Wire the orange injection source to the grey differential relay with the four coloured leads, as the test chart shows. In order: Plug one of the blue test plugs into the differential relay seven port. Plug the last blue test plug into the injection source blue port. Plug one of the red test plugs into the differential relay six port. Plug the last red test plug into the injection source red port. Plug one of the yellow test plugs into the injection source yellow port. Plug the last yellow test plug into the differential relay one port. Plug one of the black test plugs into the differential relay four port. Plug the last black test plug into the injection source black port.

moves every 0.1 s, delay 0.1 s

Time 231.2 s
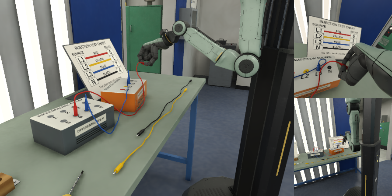C520 R492556531457588482438485577000t522544627i525567630m508554576r487552568e607548485

R459473466489508517500
R459476463487508517500
R462485462485508516500
R469499462484508514500
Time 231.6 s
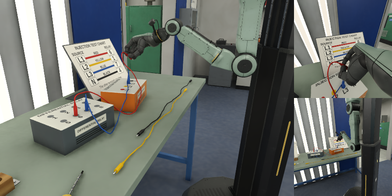C520 R473545514434571473452488587000t522544627i525568630m508554576r487552568e604548488

R477509465484508512500
R485517471486507509500
R492520479488505507500
R496519486490504505500
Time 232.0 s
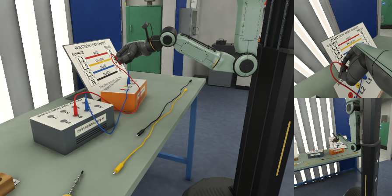C520 R465551501422554468463501593000t522544627i525568630m508554576r487552568e605548489

R498514492493502503500
R500507497497501501500
hold
Rt503518491i505480485
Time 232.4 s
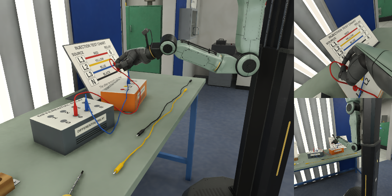C520 R464554499420550467465506593000t522544627i525568630m508554576r487552568e607548489

hold
hold
R502502495
R504506489
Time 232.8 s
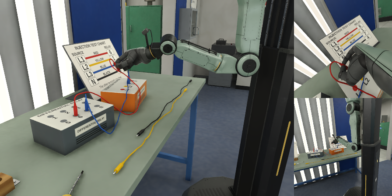C520 R465555498420550467465506593000t522544627i525567630m508554576r487552568e607548489

R506509485
R507511484
R506516485
R504519488
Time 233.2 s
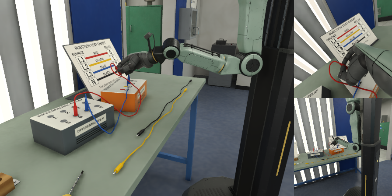C520 R468560491420550467465506593000t522544627i525567630m508554576r487552568e610547490

R502520493
R501518498
R501515500
R501511500
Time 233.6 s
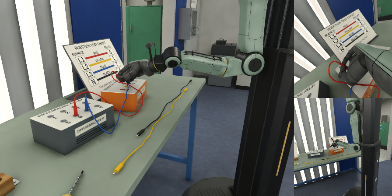C520 R468568490420550467465506593000t522544627i525567630m508554576r487552568e612547491

hold
R500502500
hold
hold
